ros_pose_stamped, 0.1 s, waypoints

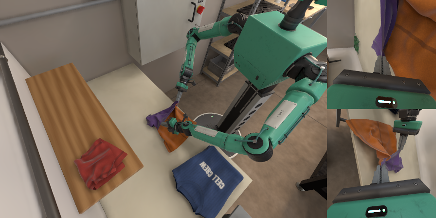R 477 -165 890, 54 54 -65, 68 18 71, 3. L 651 -32 852, 47 -69 -55, -27 48 -83, 2. Base. Camera 905 441 1776, -27 -52 -81, -92 40 5
right_pose: {position: {x: 0.4766, y: -0.1653, z: 0.8898}, orientation: {x: 0.493, y: 0.762, z: 0.411, w: 0.088}}
right_gripper: {position: 0.0025}
left_pose: {position: {x: 0.6511, y: -0.0325, z: 0.8516}, orientation: {x: -0.237, y: 0.848, z: -0.449, w: 0.150}}
left_gripper: {position: 0.0022}
base: {forward: 0.0000, left: 0.0000, turn_left: 0.000}

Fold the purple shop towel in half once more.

right_pose: {position: {x: 0.4754, y: -0.1659, z: 0.8901}, orientation: {x: 0.494, y: 0.764, z: 0.406, w: 0.084}}
right_gripper: {position: 0.0005}
left_pose: {position: {x: 0.6523, y: -0.0315, z: 0.8516}, orientation: {x: -0.239, y: 0.848, z: -0.448, w: 0.151}}
left_gripper: {position: 0.0000}
base: {forward: 0.0003, left: 0.0005, turn_left: -0.001}
